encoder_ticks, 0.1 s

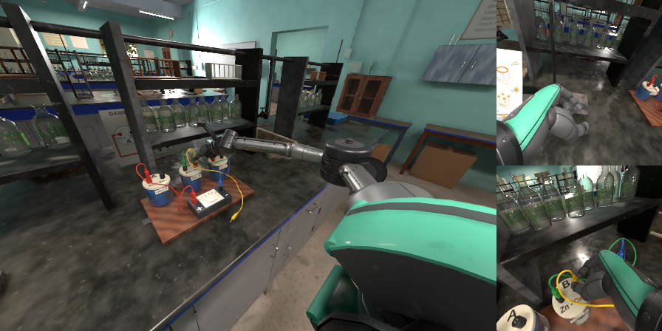R joints 89 62 -90 86 51 -36 105, 685 -332 159, 52 50 -69, 71 -71 2, 0, tips 17 37 124, 16 57 125, 7 45 63, -10 43 56, -22 42 51. L joints -6 51 35 128 79 -74 48, 428 305 222, 18 -68 -71, -97 -26 1, 16, tips 15 -25 124, 15 -69 125, 6 -43 74, -10 -40 66, -21 -39 59. Torso joints 288. Base. Head -43 27. Camera 101 -61 488, 62 -61 -50, -68 -73 5
3055,2759,1028,3025,2623,1635,3238,0,17,37,124,16,57,125,7,45,63,-10,43,56,-22,42,51,1981,2633,2450,3505,2952,1212,2593,16,15,-25,124,15,-69,125,6,-43,74,-10,-40,66,-21,-39,59,288,0,0,2048,1560,2354

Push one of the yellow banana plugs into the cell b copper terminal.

3042,2753,1023,3017,2615,1642,3244,0,19,65,111,22,29,111,7,45,63,-10,43,56,-22,42,51,1984,2636,2446,3503,2952,1213,2595,16,15,-25,124,15,-68,125,6,-44,74,-10,-40,66,-21,-39,59,288,0,0,2048,1561,2354
